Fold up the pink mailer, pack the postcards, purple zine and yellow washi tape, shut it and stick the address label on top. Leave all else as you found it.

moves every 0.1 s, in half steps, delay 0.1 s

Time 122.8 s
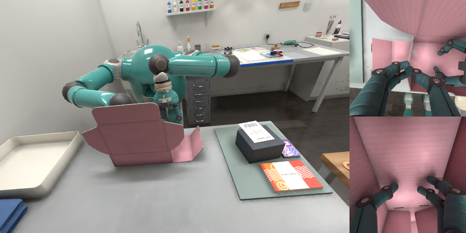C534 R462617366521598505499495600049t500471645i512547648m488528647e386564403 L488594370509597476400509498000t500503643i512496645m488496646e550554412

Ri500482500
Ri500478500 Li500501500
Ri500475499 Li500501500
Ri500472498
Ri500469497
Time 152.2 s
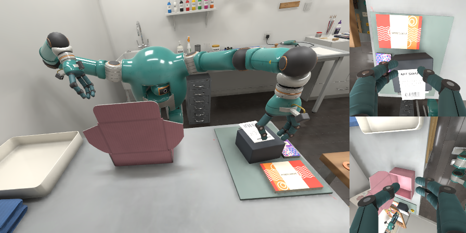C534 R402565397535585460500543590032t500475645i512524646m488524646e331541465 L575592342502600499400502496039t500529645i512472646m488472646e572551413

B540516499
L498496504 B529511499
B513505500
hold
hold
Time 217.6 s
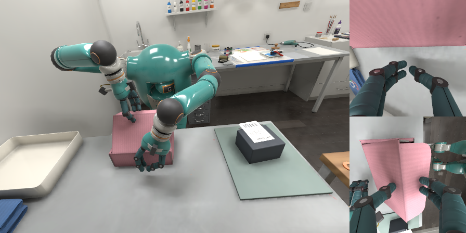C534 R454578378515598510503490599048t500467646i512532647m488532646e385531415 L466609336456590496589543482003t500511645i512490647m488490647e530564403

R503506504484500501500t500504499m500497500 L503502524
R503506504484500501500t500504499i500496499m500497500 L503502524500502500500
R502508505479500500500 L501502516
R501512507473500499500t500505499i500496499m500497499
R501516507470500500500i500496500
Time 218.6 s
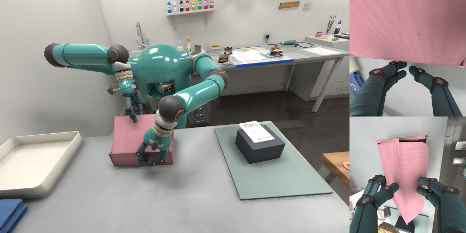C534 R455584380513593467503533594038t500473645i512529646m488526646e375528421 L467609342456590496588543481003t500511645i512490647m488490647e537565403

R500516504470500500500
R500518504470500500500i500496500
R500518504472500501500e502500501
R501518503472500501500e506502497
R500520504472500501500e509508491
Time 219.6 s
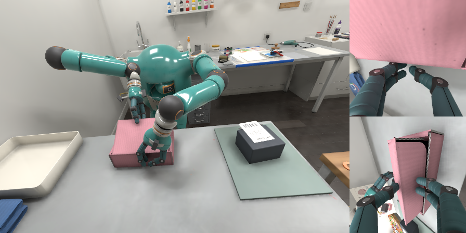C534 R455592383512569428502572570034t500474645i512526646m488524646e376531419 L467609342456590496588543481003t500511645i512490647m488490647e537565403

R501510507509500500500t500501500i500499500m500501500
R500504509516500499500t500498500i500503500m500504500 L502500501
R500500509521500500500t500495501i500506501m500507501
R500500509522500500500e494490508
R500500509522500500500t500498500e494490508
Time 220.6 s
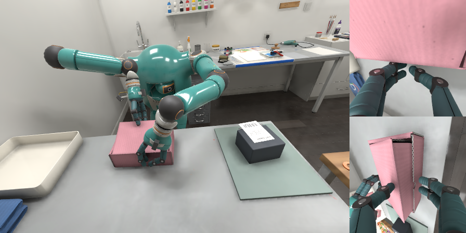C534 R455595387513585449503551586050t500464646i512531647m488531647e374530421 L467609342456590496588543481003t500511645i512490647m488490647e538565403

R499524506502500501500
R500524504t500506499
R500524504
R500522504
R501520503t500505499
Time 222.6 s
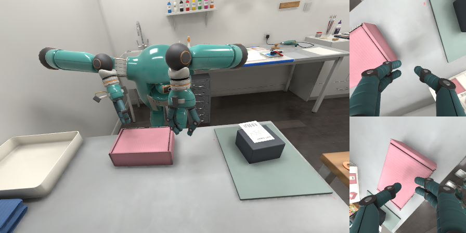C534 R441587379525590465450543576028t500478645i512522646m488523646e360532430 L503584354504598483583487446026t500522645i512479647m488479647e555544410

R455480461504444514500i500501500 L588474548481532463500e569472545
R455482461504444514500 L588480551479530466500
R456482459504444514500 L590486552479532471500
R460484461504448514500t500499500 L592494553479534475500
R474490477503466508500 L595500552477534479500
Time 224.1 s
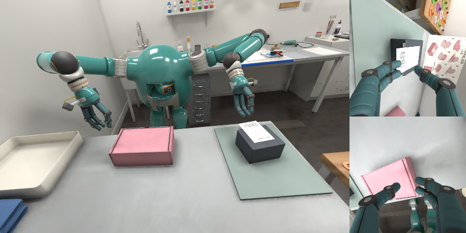C534 R427581366526596486410529533030t500476645i512523646m488523647e360536428 L565590381513564425511423437026t500522645i512479647m488479647e606543482

hold
L500518496
L501538494
L502542492500502500500
L500536491
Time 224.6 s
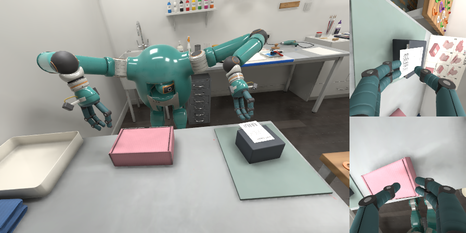C534 R427581367526596486410529533030t500476645i512523646m488523647e360536428 L565596381513564425510423437026t500522645i512479647m488479647e606543480

L502524488
L503514486
L503506481
L503502481t500497500i500503500m500503500
L501496489t500497499i500503499m500503499
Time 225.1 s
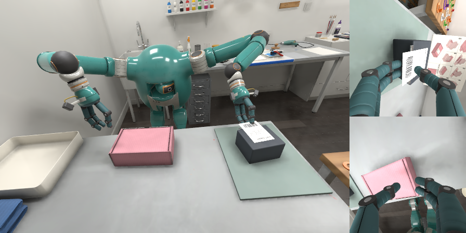C534 R427581367526596486410529533030t500476645i512523646m488523647e360536428 L566600377513564424510423437026t500522645i512479647m488479647e606544476

L499492497t500497500i500504500m500504500
L499492502t500499500i500501500m500501500
L500494504t500497499i500503499m500503499
L500496504t500498500i500503500m500503500
L500498504t500496500i500505500m500505500
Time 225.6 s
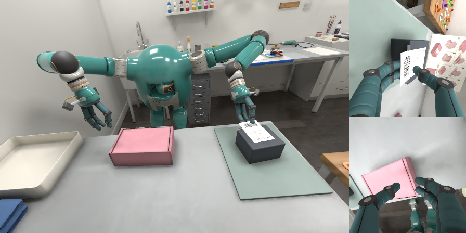C534 R427581367526596486410529533030t500476645i512523646m488523647e360536428 L566598377513564424510423437017t500518645i512483646m488483646e606544476

L501498503t500497501
L499498502t500496500i500505500m500504500
L499496502t500496500i500505500m500505500
L499496502t500495500i500505500m500505500
Li500505500m500505500
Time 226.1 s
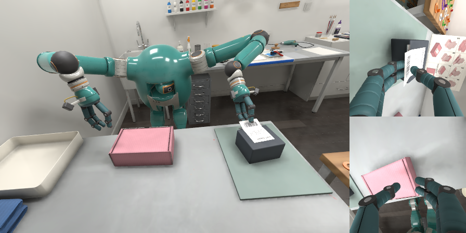C534 R427581367526596486410529533030t500476645i512523646m488523647e360536428 L566597377513564424510423437006t500513645i512490647m488489647e606544477

Lt500496500i500505500m500505500
Lt500496500i500505500m500505500
Lt500496500
Lt500499500i500501500m500501500
Lt500496498i500503498m500503498
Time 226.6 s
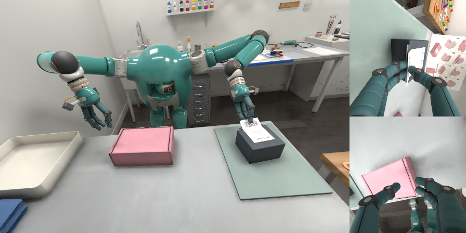C534 R427581367526596486410529533030t500476645i512523646m488523647e360536428 L566597377513564424510423437000t500509646i512494647m488494647e606543477

L501496498t500493496i500505497m500505497
L501478498t500492496i500507497m500506497
L501458498i500506497
L502448496m500506498
L500446496e501504503
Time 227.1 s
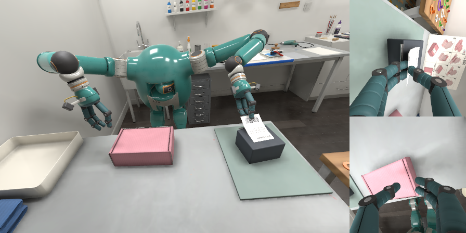C534 R427581367526596486410529533030t500476645i512523646m488523647e360536428 L566591377513564424510423437000t500508645i512495646m488494646e606543478

L500448496i500506498
L500446496
L501448494
L500452496
L499470497
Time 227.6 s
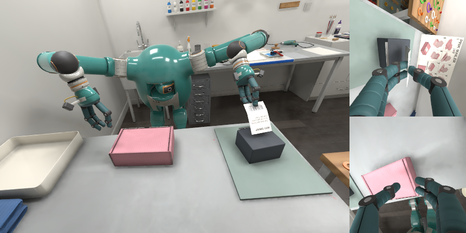C534 R427581367526596486410529533030t500476645i512523646m488523647e360536428 L566575375513564424510423436000t500508645i512495646m488495646e606543477

hold
hold
hold
hold
L455504499497502501500
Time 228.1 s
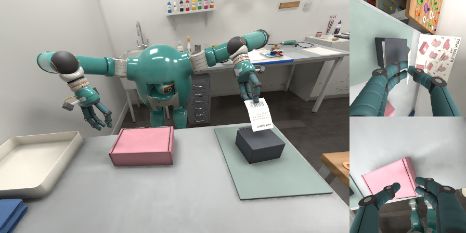C534 R427581367526596486410529533030t500476645i512523646m488523647e360536428 L566574375513564424510423437000t500508645i512495646m488495646e606543477

L411506498496504500500
L393508498494506499500
L394508499494506499500e477492411
L396508500494506499500
L394506499494508499500
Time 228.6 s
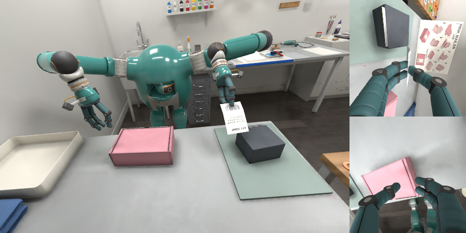C534 R427581367526596486410529533030t500476645i512523646m488523647e360536428 L542575375509560421507420440000t500508645i512495646m488495646e603542460

L394510496496508500500
L395508497494506499500
L394508499494506499500e424494399
L394508499494506499500
L394506499494506499500
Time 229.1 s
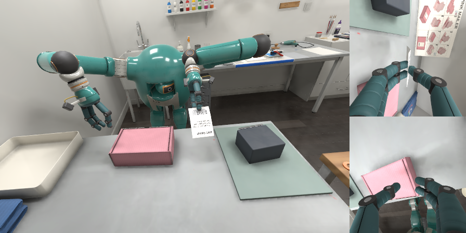C534 R427581367526596486410529533030t500476645i512523646m488523647e360536428 L510578375504555417503417445000t500508645i512495646m488495646e581541427

L394508499495506502500
L395508497495506502500e401502435
L397508498494508499500e395498447
L400508497e399498456
L404510497497504501500
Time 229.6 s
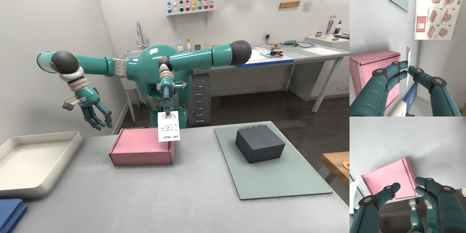C534 R427581367526596486410529533030t500476645i512523646m488523647e360536428 L481580374500551414500414449000t500508645i512495646m488495646e554541410

L410512496497504501500
L414514496498504499500
L420514494500504500500
R508502497501496503500 L429516494e431504493
R547510484503482508500 L456522497e450492501
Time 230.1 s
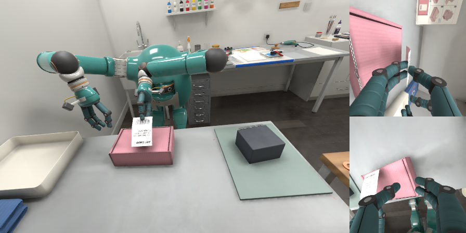C534 R427581367526596486410529533030t500476645i512523646m488523647e360536428 L459583373498550414499414450000t500508645i512495646m488495646e534544405

R591520469503466515500 L481526501e476486503
R614526463506458519500 L500528504e493496501
R608526466504460518500 L502528510
R565516480501476512500 L500526513
R521504495 L499524515
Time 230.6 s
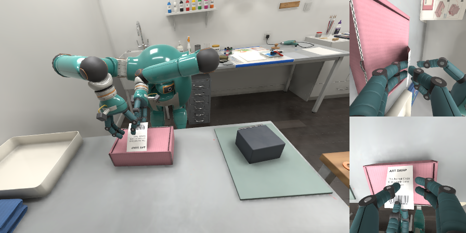C534 R451587359514599496401514503030t500476645i512523646m488523647e388537411 L455591375497550414499414450000t500508645i512495646m488495646e527544405

L499524515e492508498
L500522513e491500500
L501512507e493498501
L502504501e499494502
Le499496502
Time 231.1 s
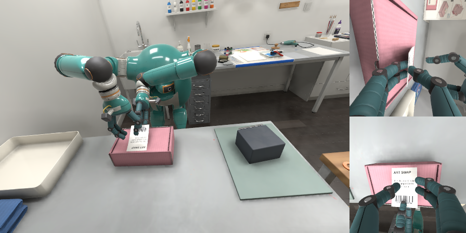C534 R451587359514599496401514503030t500476645i512523646m488523647e388537411 L455595378497550414499413450000t500508645i512495646m488495646e525545405

L500500500
hold
hold
hold
R514530498503500515500
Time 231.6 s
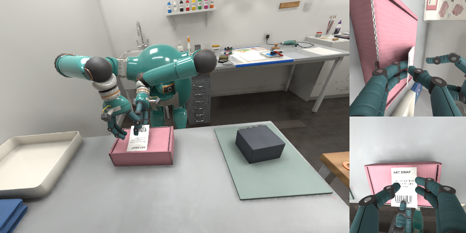C534 R451587359514599496401514503030t500476645i512523646m488523647e387537411 L455595378497550414499414450000t500508645i512495646m488495646e525545405

R529556497504500527500
R526552498503500520500
R509536500503500508500
R499528502
R500524500e500502500
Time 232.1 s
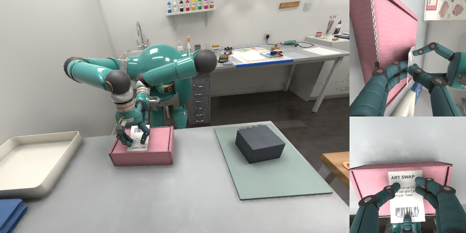C534 R455599359500600499400500503030t500476645i512523646m488523647e397541407 L455595378497550414499414450000t500508645i512495646m488495646e525545405

R502514501e500500500
Re497502501
R502510501500500500500
hold
Rm500501501 Lt500494498i500505498m500504498
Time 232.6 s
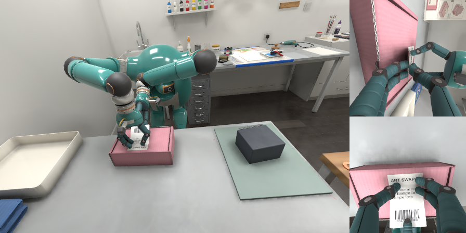C534 R455599358500600498400500503030t500477645i512523646m488523646e398540408 L455595378497550414499414450000t500508645i512495647m488495646e525545405

R500512500 L499498497t500498499i500502499m500501499
R500514500 L499496497t500501500i500499500m500499500
Rt500498501 L499496497t500502500i500498500m500498500
L499496497t500503500i500497500m500497500
L500496496t500504500i500496500m500495500
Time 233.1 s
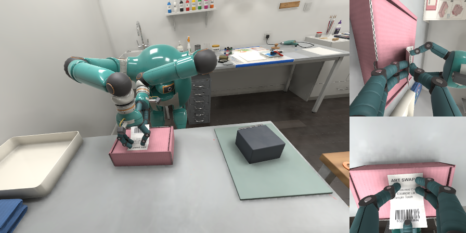C534 R455599358500600498400500503029t500477645i512523646m488523646e398540408 L455594377497550414499414450001t500510645i512492647m488493647e525544405

L500496496t500509500i500489500m500488500
Rt500497501 L499496497t500507500i500488499m500487499
Ri500500501m500501502 L499496497i500489499m500488499
L500496500t500502500i500493499m500492499
L500498504
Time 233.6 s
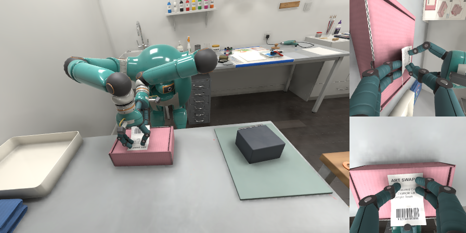C534 R455599358500600498400500503029t500477645i512523646m488523646e398540408 L455593377497550414499414450022t500518645i512479646m488479646e525544405

L500500509
Rt500497501 L500500509i500502500m500501500
L501500507i500503500m500503500
Rm500502501 Li500505499m500504500
Li500505499m500505500
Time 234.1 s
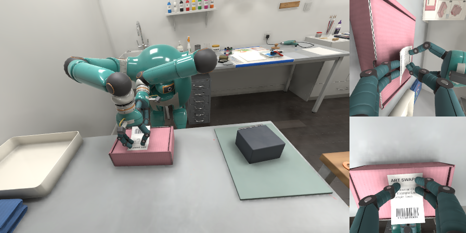C534 R455599358500600498400500503029t500476645i512523647m488523647e398540408 L455593378497550413499413450023t500519645i512478646m488478646e525544405

Rt500496501 L500500500i500504500
Lm500503500
Ri500501500
hold
Rt500496502m500503500
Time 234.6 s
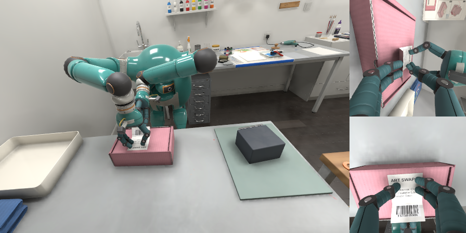C534 R455599358500600498400500503029t500476645i512523647m488523647e398540408 L455593378497550414499413450019t500519645i512482646m488482646e525544405

hold
hold
L499502497
Rt500494501
Rm500501500
L501502498
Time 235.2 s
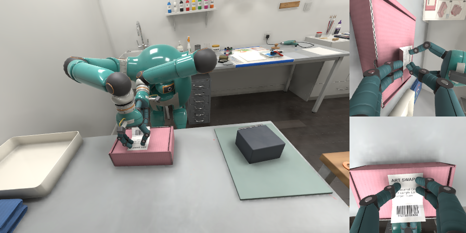C534 R455599358501600498400501503030t500477645i512523646m488524647e397540408 L455593378497550414499413450019t500519645i512482646m488482646e525544405

Rm500501500
Rt500494502m500501500
L501502503
R500512500m500500501 L501502512e494486503
R500510500m500499500 L500502518e488482505
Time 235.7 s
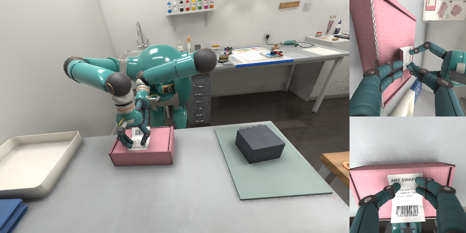C534 R455599358500600498400501503030t500476645i512523646m488524647e397540408 L455594380497550414499413450019t500519645i512482646m488482646e524543405

L501500519e487480507
Rt500494502 L504502522507500499500t500509500i500491500m500491500e495482506
L504498531521500500500t500514500i500487500m500487500
L523488530531502501500t500512500
L555478515534504504500
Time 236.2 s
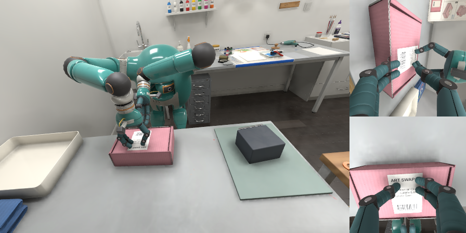C534 R455599358501600498400501503031t500476646i512523646m488524647e397540408 L458593387497561421498421439040t500530646i512472647m488472646e527538407

L581470500531504505500
L591468494530504507500e635488530
Ri500500501 L591466494530506507500e632488545
L591466494530506507500e630494554
L592466492530506507500e615500560
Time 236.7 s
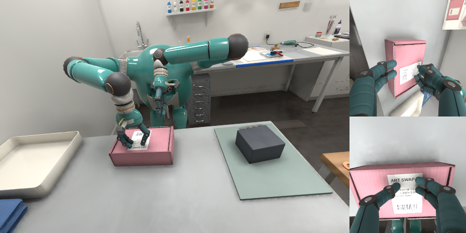C534 R455599358501600498400501503031t500476646i512523647m488524647e397540408 L481584387489581442498442419045t500532645i512469646m488469646e562536416

Rt500494501 L592466492530506507500
Rt500494501 L592466492530506507500
L592468492530504507500
L571474494522504505500
L533488497
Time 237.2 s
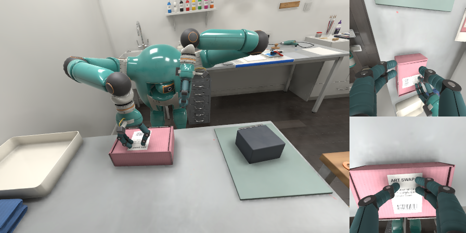C534 R455599358500600498400500504032t500474646i512523647m488524647e397540408 L505576386481592466497465406045t500532645i512469646m488469646e584538431

hold
Rt500496501 L499502497501500498500
hold
Ri500501500
R503510508t500497501
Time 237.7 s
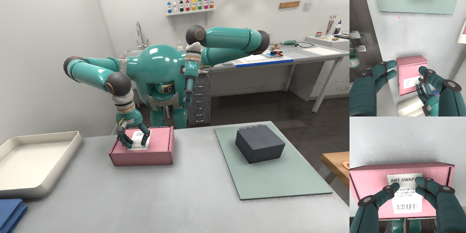C534 R455599358500600498400500504032t500474646i512523647m488524647e397540408 L506576386481593467497466406045t500532645i512469646m488469646e585538432

R502510522
R500510534
R498508538t500498501
R501508537
R499508536t500499500
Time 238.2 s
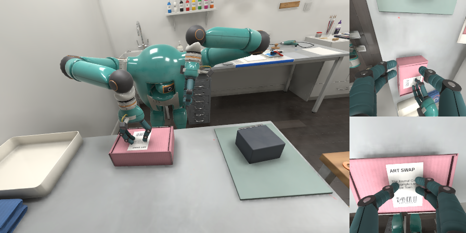C534 R455599365501600498400501504033t500473646i512523647m488524647e394539409 L506576385482593467497466406045t500532645i512469646m488469646e585538432

R499508536t500501500
R499508536 L500500500
R501508537
R501508537
R499506529
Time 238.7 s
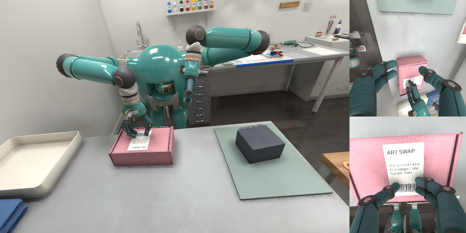C534 R456600374500600498400501504031t500475646i512523647m488524647e390537410 L506576386482593467497466406045t500532645i512469646m488469646e585538432

R499506515t500500501
Rt500501500
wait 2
R499500502500500500500t500509500i500491500m500492500
Rt500512500i500488500m500488500
R499500502502500501500t500504500i500497500m500498500
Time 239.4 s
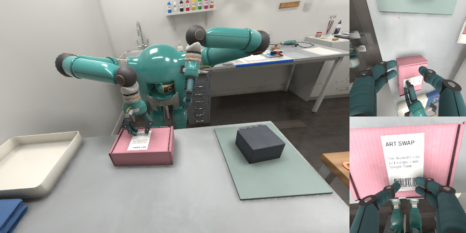C534 R456600377500600498400500504029t500477646i512523647m488523647e388537411 L506576385482593467497466406045t500532645i512469646m488469646e585538432

R500498500t500506498i500495499m500495499
R500496500t500511496i500491497m500491497
R502494501t500514494i500488496m500488496
R500494500t500498501i500500501m500501500
Rt500496502i500502501m500503501
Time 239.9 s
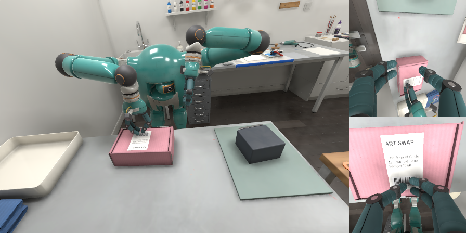C534 R456599377500600499400500504000t500494642i512508644m488508644e389536411 L506576385482593467497466406045t500532645i512469646m488469646e585538432

Rt500498502i500501501m500501501
R500500500t500496502i500502501m500502502
R500498500t500502499i500498499m500499500
R500496500t500498501i500502501m500502501
R502502501t500503499i500498499m500499499
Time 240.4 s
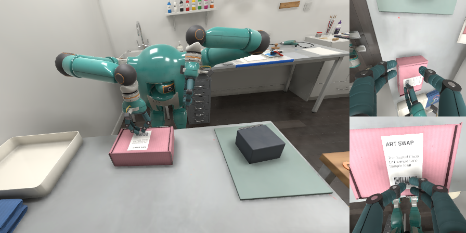C534 R456598377500600499400500504005t500489644i512510646m488512646e389536411 L506576385482593467497466406045t500532645i512469646m488469646e585538432

R502516501t500505499i500496499m500496499
R500518500t500507497i500495498m500495498
Rt500497501i500502501m500500501
Ri500504502
Rt500494503i500505503
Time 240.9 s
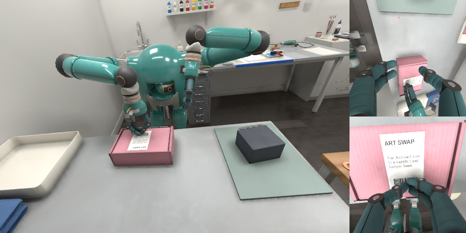C534 R456600377500600498400500504001t500491644i512508645m488509646e389537411 L506576385482593467497466406045t500532645i512469646m488469646e585538432

Rt500496502i500505502m500502501
R498504490t500496502i500505502m500502501
R499506477t500496502i500505502
R497508467t500496502
R497508462i500504502
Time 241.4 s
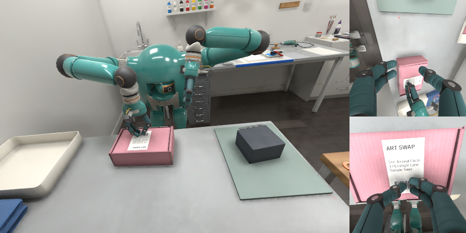C534 R456600374500600498400500504006t500489645i512511646m488511647e389537410 L506575386482593467497466406045t500532645i512469646m488469646e585538432

R497508462
R497508462t500496502
R495510461
R495510461
R494510463
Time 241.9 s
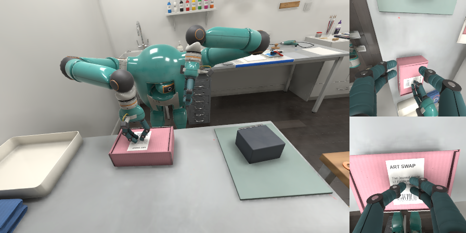C534 R456599365501600498400501503007t500488646i512511647m488512647e393539409 L506575386482593467497466406045t500532645i512469646m488469646e585538432

R494510463
R496510473t500497501
R498510486
hold
Ri500502501
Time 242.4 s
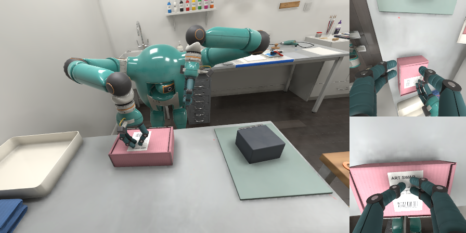C534 R455599359500600498400500503008t500487646i512512647m488512647e397541407 L506575386482593467497466406045t500532645i512469646m488469646e585538432

R501500498500500500500t500496501i500504501m500501500
R498486499t500494501i500506501m500503500
R496464500t500496500i500503500m500501500
R482450509498500499500t500493499i500507499m500509500
R463448519496500495500t500487499i500513499m500516500
R439454531493500492500t500483499i500518499m500520500
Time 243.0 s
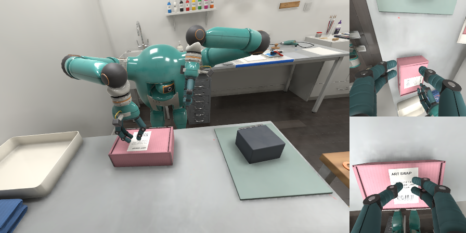C534 R451590361502600497400502503025t500478646i512520647m488519647e392537410 L506576385481593467497466406045t500532645i512469646m488469646e585538432

R421458542489498490500
R412462547489498487500
R411462548489498487500
R411464548490498488500i500501500e398492578
R414464548490500488500
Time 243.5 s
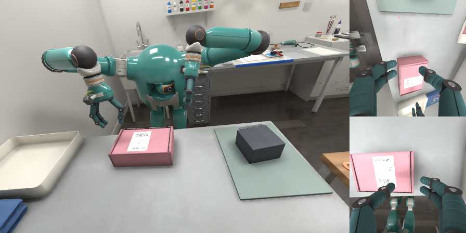C534 R431580372512598486401512501052t500465645i512534646m488534647e368534423 L506576385481593467497466406045t500532645i512469646m488469646e585538432

R439474534493500492500
R475490514
hold
hold
hold
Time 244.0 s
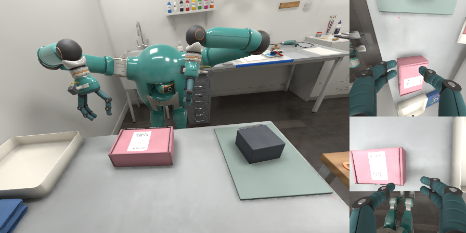C534 R421576377516597482401517500053t500465645i512534647m488534647e354534435 L506576385482593467497466406045t500532645i512469646m488469646e585538432

hold
hold
hold
hold
hold
